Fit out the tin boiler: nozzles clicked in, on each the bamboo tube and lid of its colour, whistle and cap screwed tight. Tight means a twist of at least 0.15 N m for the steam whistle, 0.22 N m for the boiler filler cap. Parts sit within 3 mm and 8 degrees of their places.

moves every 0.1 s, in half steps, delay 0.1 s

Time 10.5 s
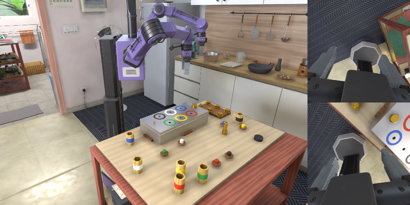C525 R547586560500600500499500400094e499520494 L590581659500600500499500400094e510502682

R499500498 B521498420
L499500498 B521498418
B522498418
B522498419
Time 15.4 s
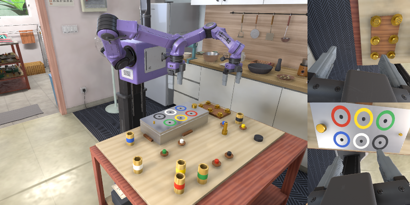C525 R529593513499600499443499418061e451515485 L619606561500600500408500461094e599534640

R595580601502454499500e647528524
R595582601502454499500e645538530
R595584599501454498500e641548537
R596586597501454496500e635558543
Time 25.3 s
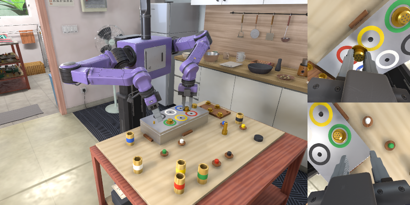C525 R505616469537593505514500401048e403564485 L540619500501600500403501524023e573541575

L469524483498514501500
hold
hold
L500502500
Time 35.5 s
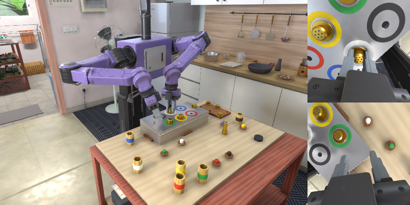C525 R506616469537593505514500401048e403564485 L522629512500600499409500542022e570541573

L500496500
L500488500
L502478501
L508468502
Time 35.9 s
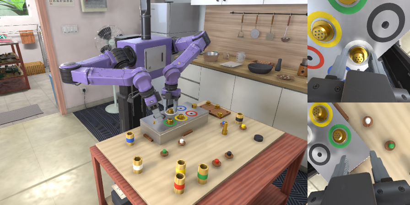C525 R506616469537593505514500401048e403564485 L522628512500600500409500542046e570541573

L537454510500498500500
L572446518500494500500e549474547
L609452526500488500500
L633468530499484502500
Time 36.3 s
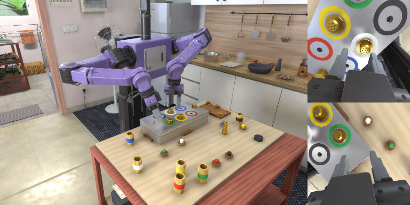C525 R505616469537593505514500401048e403564485 L528621514500600500408500540046e572537576

L646486534500480500500e576494579
L650500537502480501500
L651508538502478501500
L651516538500478500500e558512574
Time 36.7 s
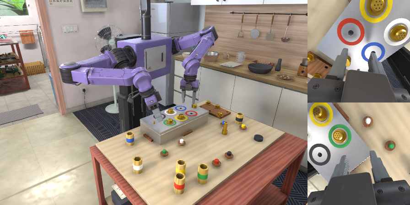C525 R506616469537593505514500401048e403564485 L550619519500600500405500531046e584536588

L652520536500478500500e553520571
L652526536501480498500e548528565
L650534535501480498500
L644546535501480498500
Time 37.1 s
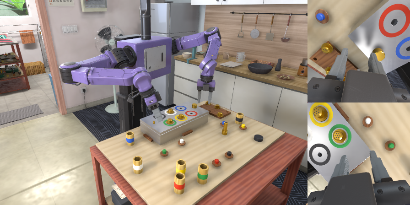C525 R506616469537593505514500401048e403564485 L573622524499600500402499520046e593538600

L632562532501478498500
L616576530500478500500
L585576521500482500500e517546515
L552566514500486500500e511542505
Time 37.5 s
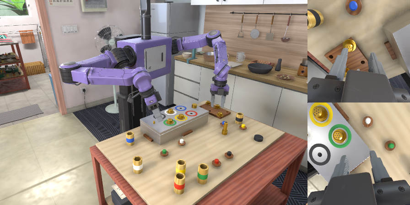C525 R506616469537593505514500401048e403564485 L594631529499600500400499508046e598544606

L525544507
hold
hold
hold
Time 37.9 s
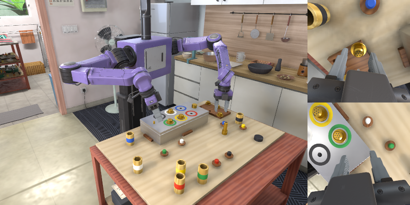C525 R506616469537593505514500401048e403564485 L598638530499600500400499504046e599549607

hold
L499512502
L498524501
L498532501
L500532500
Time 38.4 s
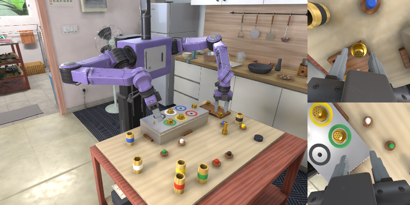C525 R506616469537593505514500401048e403564485 L598639530500600500400500504046e599550607

L500522500
L500514500
hold
hold
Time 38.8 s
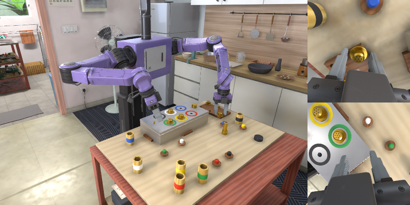C525 R506616469537593505514500401048e403564485 L598644530500600500400500504046e599552606

hold
L500500500500498500460
L500500500500498500460
L500500500500500500472
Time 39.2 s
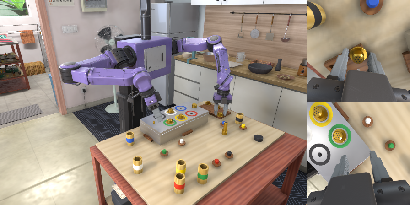C525 R506616469537593505514500401048e403564485 L598644530500600500400500504028e599552606

hold
L500498500
L500484500
L496466499
L480436490e496468505
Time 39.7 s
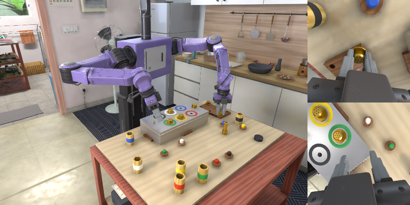C525 R506616469537593505514500401048e403564485 L598643530500600500400500504023e599552606

L456414480500504500500e490456497
L425406465500506500500e481450480
L399412453501510498500e471452461
L380426446500512500500
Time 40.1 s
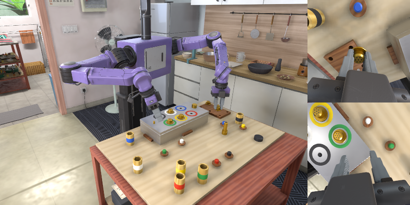C525 R506616470537593505514500401048e403564485 L591631527500600500400500505023e598546606

L371438442500512500500
L366450438500512500500e447472427
L364460438500512500500e442480424
L364478438500512500500e439492421
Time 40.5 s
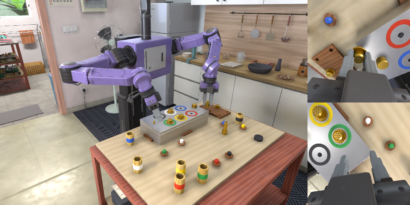C525 R506616469537593505514500401048e403564485 L572621518500600500401500512023e592539596

L373494442500512500500e438502423
L402514456499510502500e451512439
L437528472499508502500e468518458
L468526487499506502500
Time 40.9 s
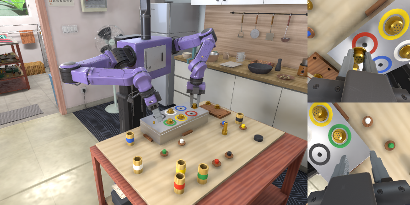C525 R505616469537593505514500401048e403564485 L553620509501600501402500518023e582539584

hold
hold
L500502500
hold
